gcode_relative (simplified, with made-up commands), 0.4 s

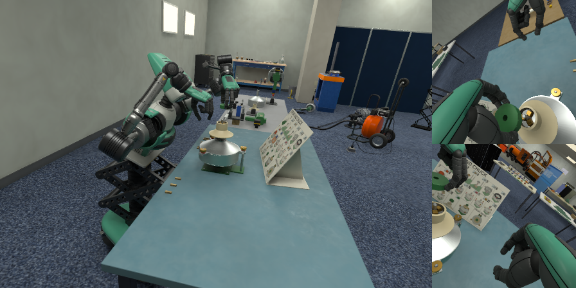R 420 -304 316, 13 12 -98, 97 19 16, 11, tips 15 28 124, 15 66 125, 6 43 74, -10 40 66, -21 39 60. L 466 -78 324, 0 1 -100, -52 85 1, 44, tips 15 -13 124, 24 -72 125, 6 -73 125, -10 -43 56, -22 -42 51. Base. Camera 651 -1261 598, -17 91 -37, 97 21 8

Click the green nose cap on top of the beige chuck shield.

T2 G91 G1 X-4.1 Y-13.0 Z-7.0 A0.0 B0.0 C0.0 S29.7
T2 M100 (thumb) -1.9 9.1 2.2
T2 M100 (index) 0.7 -4.8 0.9
T2 M100 (middle) 0.0 -3.9 1.0
